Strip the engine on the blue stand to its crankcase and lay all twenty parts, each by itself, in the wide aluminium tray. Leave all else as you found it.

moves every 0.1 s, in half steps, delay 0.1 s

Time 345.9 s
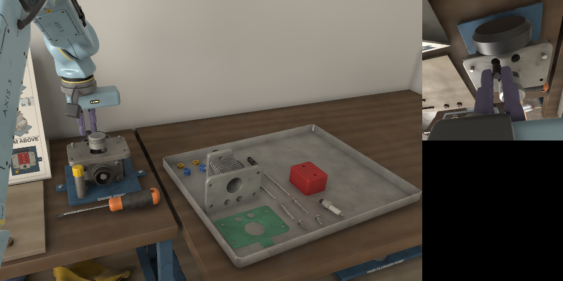C529 R437597437500600500593500537011e443509365

R560434501500498500500
R589450502
R608470503499498502500
R621490503499498502500
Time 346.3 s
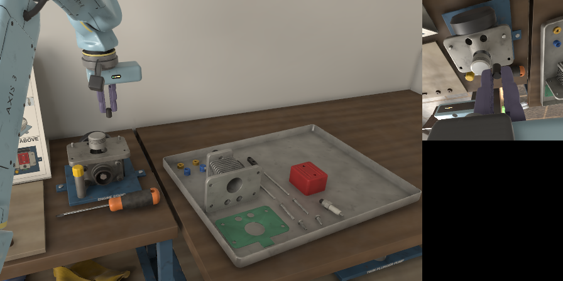C529 R451587438500600500592500538011e449506361

R624506502500496500500
R623516504
R624522502500498500500
R621528503500498500500
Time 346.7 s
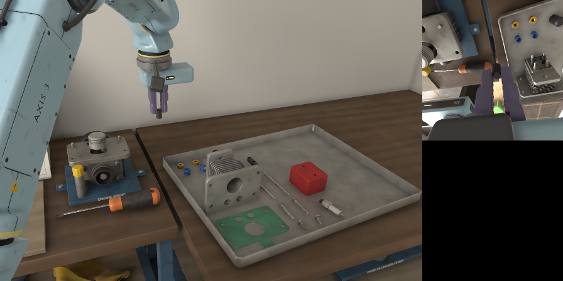C529 R478588439500600500592500540011e461509363

R618532503500496500500
R620538504
R621540503501498498500
R618544503501498498500
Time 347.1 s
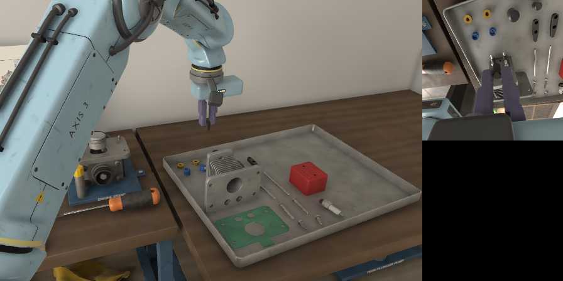C529 R504596439499600500591501542011e474517366

R614546502500496500500
R614552502
R611556503500498500500
R598558504
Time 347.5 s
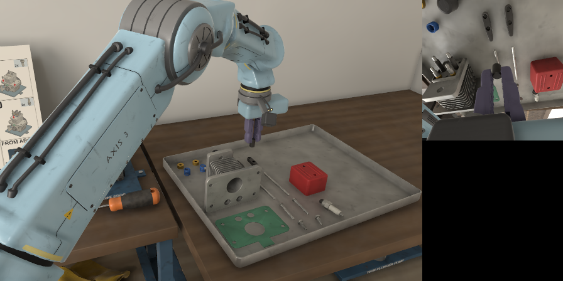C529 R529606440499600500590501544011e488531371

R586560503501498498500
R558558502
R524550500
R506534502
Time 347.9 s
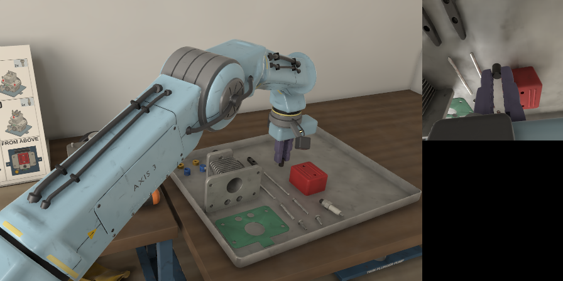C529 R545620440500600500589500545011e500550374

R502522501
hold
R498502499
hold
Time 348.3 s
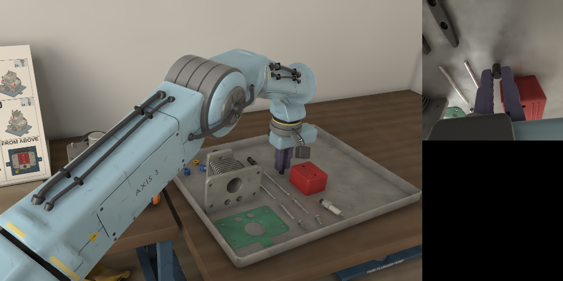C529 R545623440500600500589500545011e500552375

hold
R500500500500500500507
hold
hold
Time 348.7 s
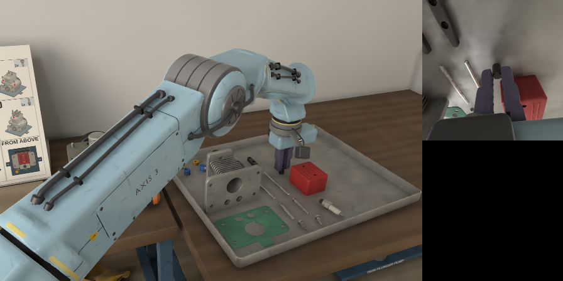C529 R545623440500600500589500545014e500551375

hold
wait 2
R497486500
R496468499
R485442497
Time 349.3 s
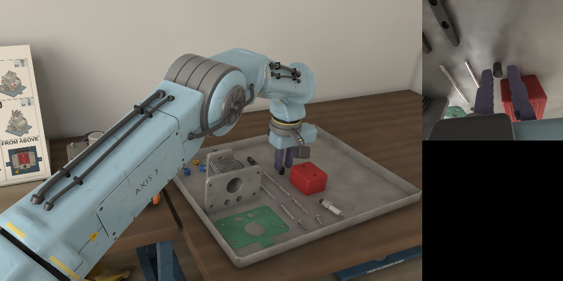C529 R545622440500600500589500545018e500551375

R470422491500502500500
R444414485
R419420479500502500512
R400436475e445400463
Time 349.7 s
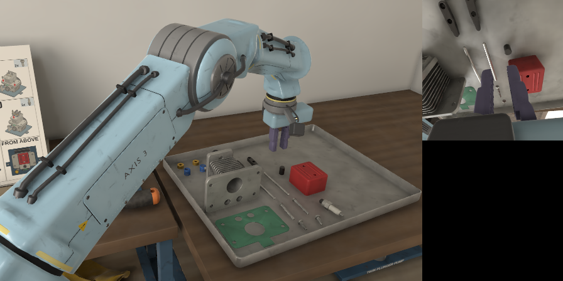C529 R538607438500600500590500544018e495538371

R394454473499502502500
R389466473499504502500
R386474473
R383482471500502500500
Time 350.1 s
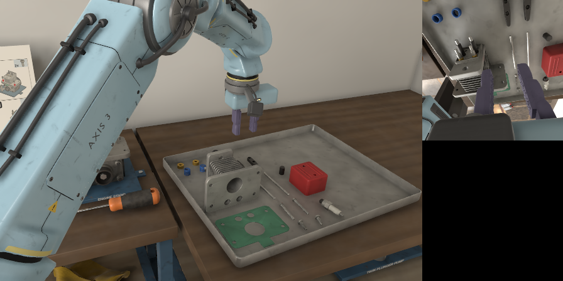C529 R515596433500600500591500542030e482518363

R385488472500502500500
R385494472
R383498471497502500500
R382502470499504502500
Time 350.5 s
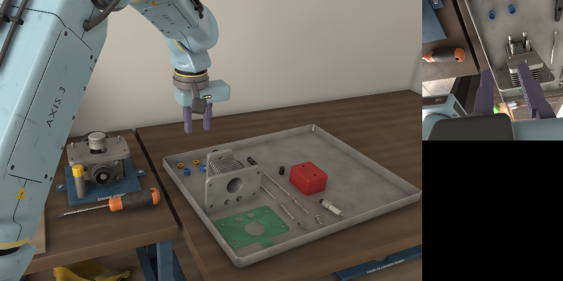C529 R490593427500600501591500541030e468506356

R382504473500504500500
R383508471
R382514473500502500500
R385520472
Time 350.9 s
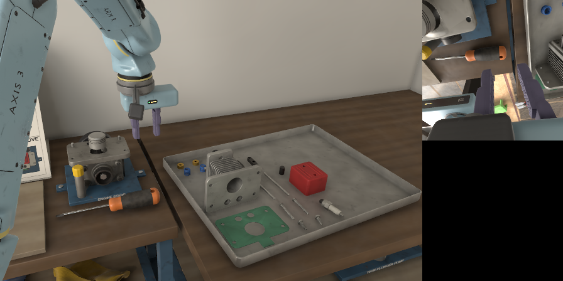C529 R465594420500600500592500539030e456500351

R389524473499502502500
R401532476
R418538481500502500500
R450544487
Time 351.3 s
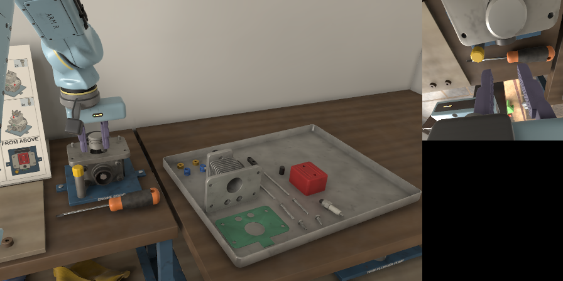C529 R441599414500600500593500538030e446498349

R479544495
R497538500
R500526500
R504514501
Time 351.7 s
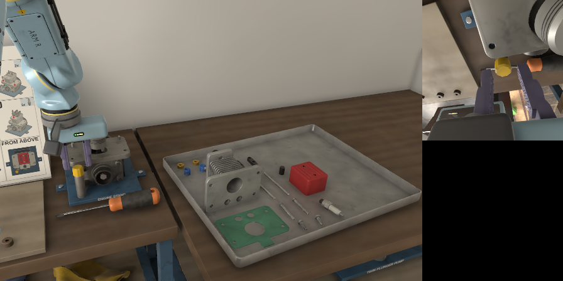C529 R434608413500600500593500537030e443501354

R508504503500500500470
hold
hold
hold
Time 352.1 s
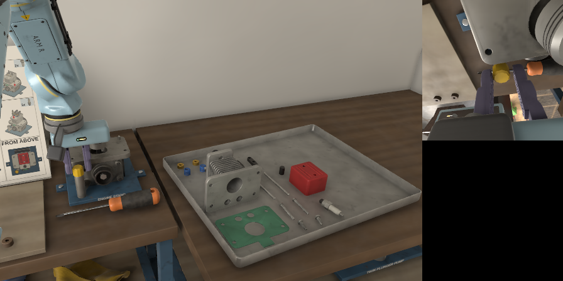C529 R435610413500600500593500537020e443501355

hold
hold
hold
hold
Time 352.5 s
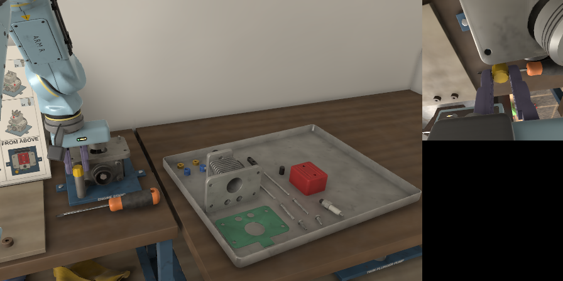C529 R435610413500600500593500537019e443501355

R500488500
R500474500
R500450500
R503442500
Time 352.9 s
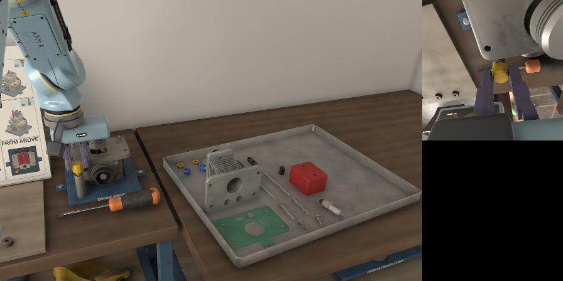C529 R435606413500600500593500537019e443501354

R509438501
R522436501502500501500
R552438503505500503500
R585448504508498503508
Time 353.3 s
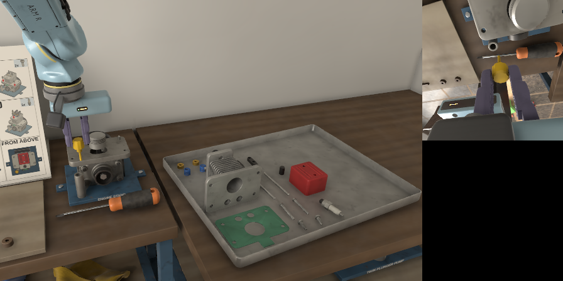C529 R438593413500600501593500537019e444496346

R609462506509498504500
R617474507511498505500
R625486508513498506507
R624494505514498505500
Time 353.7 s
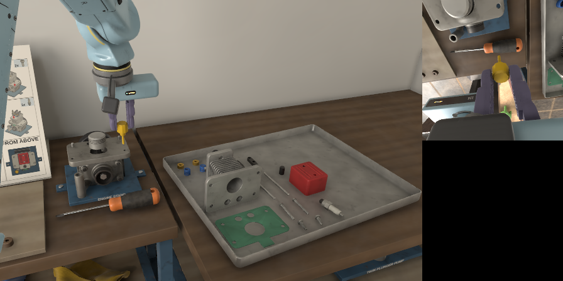C529 R462585415496600509592501539020e453493340

R621500505512498504500e562508495
R626502506514498505500e567514499
R626508506515498506500e568518501
R623510504515498506500
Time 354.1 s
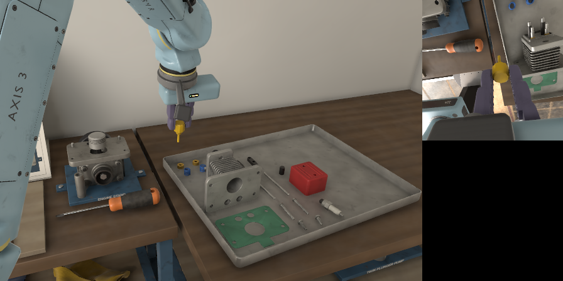C529 R489585416491598518591501540020e466495339

R624514505514498505500
R620516504514498505500
R620520504515498506500
R622524501515498506500
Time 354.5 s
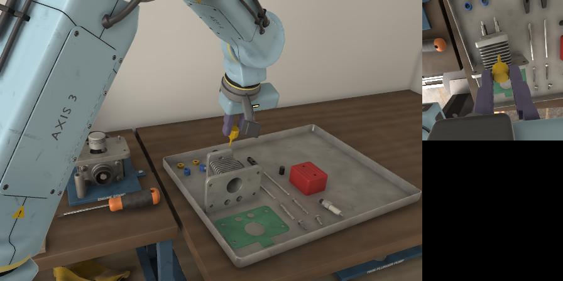C529 R519589417486594530591500542020e487504340

R619528501513498506500
R619530501513498506500
R620536500514498505500
R614540498514500505500
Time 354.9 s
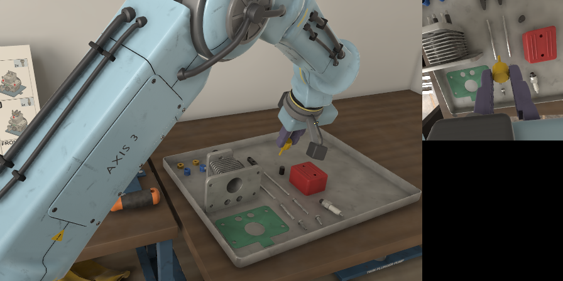C529 R542595417481591537590500544020e501513341

R610546497511500505500
R609556492511498505500
R595568487509498504500
R575572485508500503500
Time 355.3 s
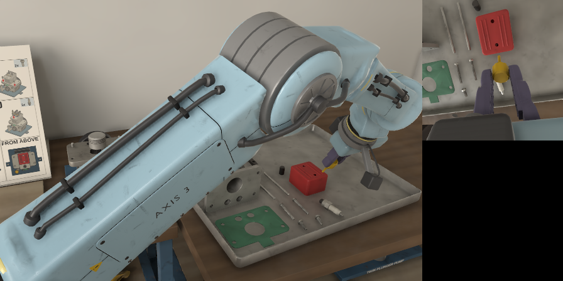C529 R566605416477587545589500545020e518532341

R545566485
R522552483497500498500
R511538481478500489500
R511532478462500481500
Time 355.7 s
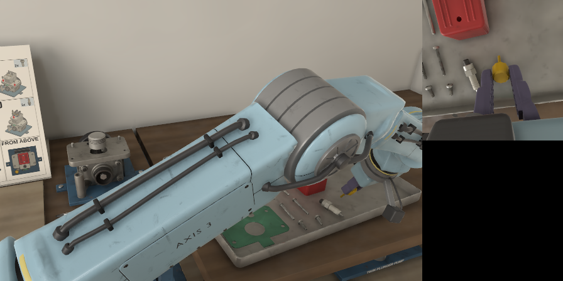C529 R575619412479589541589500545021e526546342

R508530481459500478505
R504528488466500483500
R502520494480500491500
hold
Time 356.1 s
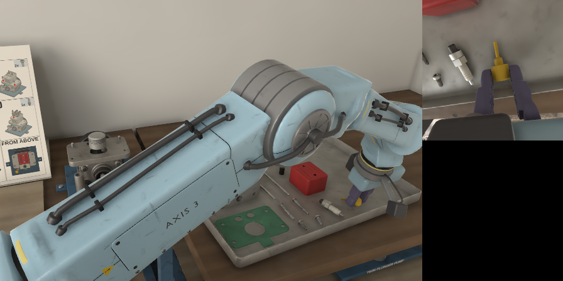C529 R577623408491597520589499545020e521546350

R499510502496500499500
R499506502497500500507
hold
hold
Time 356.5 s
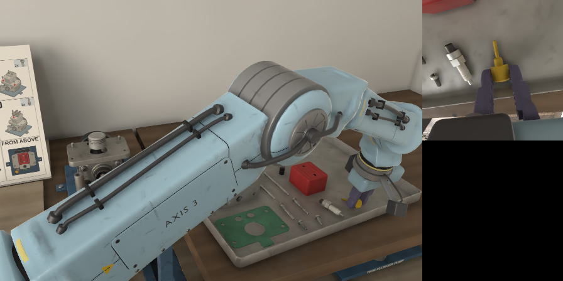C529 R577623408490598519589500545020e521546351

hold
R500500500500500500500
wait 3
R499500502500500500510
R500500500500500500507
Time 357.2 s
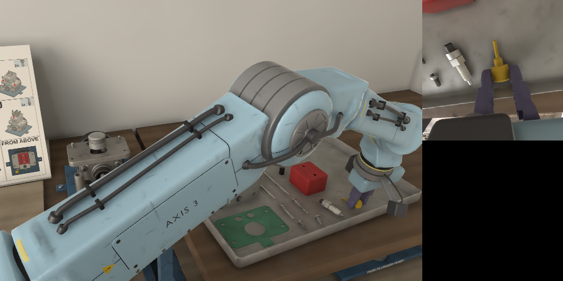C529 R577623408490598519589500545020e521546350

R500500500
hold
hold
hold
R497492500
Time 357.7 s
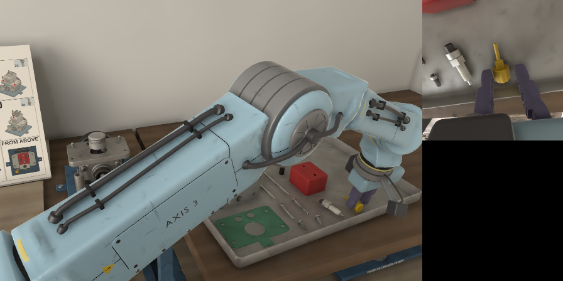C529 R577623408490598519589500545027e521546350

R494482501498500499500
R494456498497500498500
R495434494492500497540
R487414484487500494540
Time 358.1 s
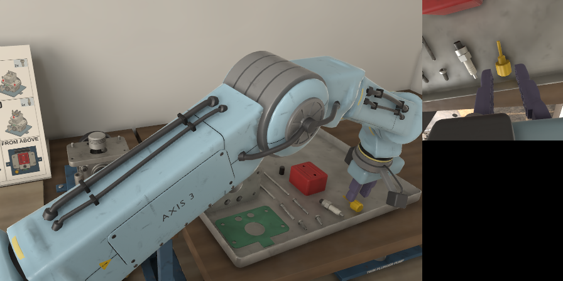C529 R576617408491598517589500545027e520543350

R476408475481500492540
R470410469480500491537
R472424470481500492500
R479446478487500494500
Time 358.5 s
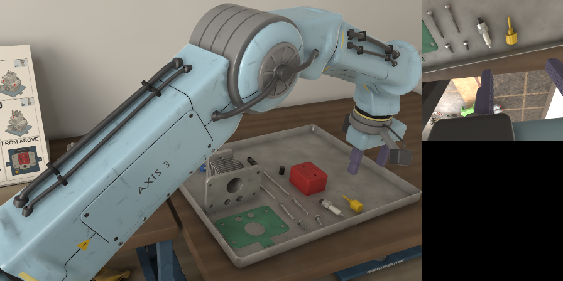C529 R571598402498600505589500545069e511530350

R488464486492500497500
R496486492
hold
hold
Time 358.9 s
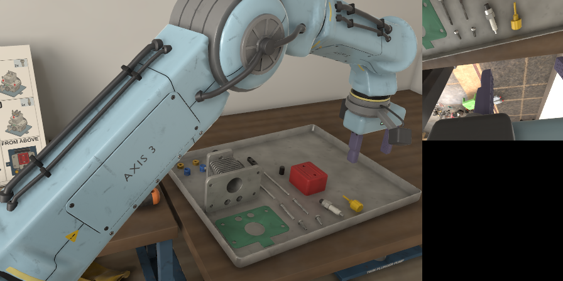C529 R569592400500600500589500545072e506524349

hold
hold
hold
hold
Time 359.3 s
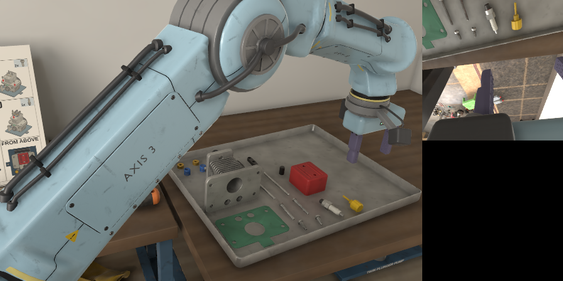C529 R569592400500600500589500545072e506524349

hold
hold
hold
hold
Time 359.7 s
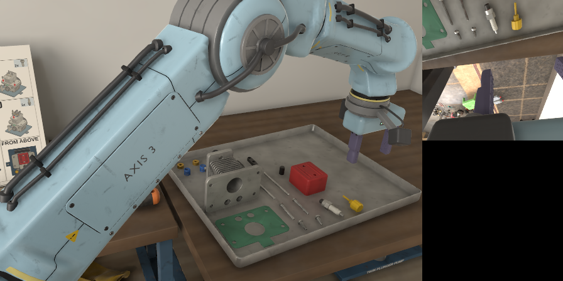C529 R569592400500600500589500545072e506524349

done
